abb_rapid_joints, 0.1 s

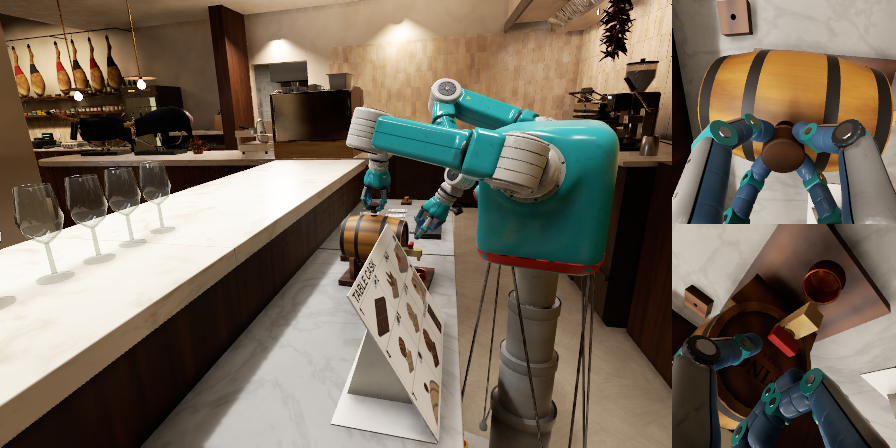R joints 117 23 -117 135 -130 63 -130, 340 -67 174, 53 8 -85, -17 99 -2, 50, tips 0 -32 123, -17 0 79, 0 32 123, 10 0 102. L joints 102 22 -86 79 97 -71 137, 483 -42 252, 16 -12 -98, -51 -86 2, 24, tips 0 18 122, 19 0 121, 0 -20 122, -19 0 122. Torso joints 505. Base. Camera -48 1062 555, 50 -82 -28, -86 -51 -4
T_ROB_R: MoveAbsJ [117.1,23.3,-117.0,135.2,-130.0,63.5,-130.1], vmax, fine, tool0;
T_ROB_R: g_MoveTo 50.3;
T_ROB_R: Set_thumb [0.0,-31.8,122.8];
T_ROB_R: Set_index [-17.3,0.0,78.8];
T_ROB_R: Set_middle [0.0,31.9,123.3];
T_ROB_R: Set_ring [10.4,0.0,101.9];
T_ROB_L: MoveAbsJ [101.9,21.9,-86.3,79.4,96.6,-71.0,137.1], vmax, fine, tool0;
T_ROB_L: g_MoveTo 24.3;
T_ROB_L: Set_thumb [0.0,18.1,121.9];
T_ROB_L: Set_index [18.9,0.0,121.4];
T_ROB_L: Set_middle [0.0,-19.6,121.8];
T_ROB_L: Set_ring [-18.8,0.0,121.7];
Set_torso [504.9];
Set_base [0.0,0.0,0.0];

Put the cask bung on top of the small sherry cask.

T_ROB_R: g_MoveTo 50.0;
T_ROB_R: Set_thumb [0.0,-31.8,122.7];
T_ROB_R: Set_index [-17.4,0.0,79.6];
T_ROB_R: Set_middle [0.0,32.0,123.5];
T_ROB_R: Set_ring [13.5,0.0,98.3];
T_ROB_L: MoveAbsJ [101.7,21.9,-86.6,80.2,95.7,-70.4,137.8], vmax, fine, tool0;
T_ROB_L: g_MoveTo 9.6;
T_ROB_L: Set_thumb [0.0,-8.8,102.7];
T_ROB_L: Set_index [-16.1,1.0,95.4];
T_ROB_L: Set_middle [0.0,17.3,93.9];
T_ROB_L: Set_ring [17.2,1.0,93.7];
Set_base [0.2,0.0,0.0];
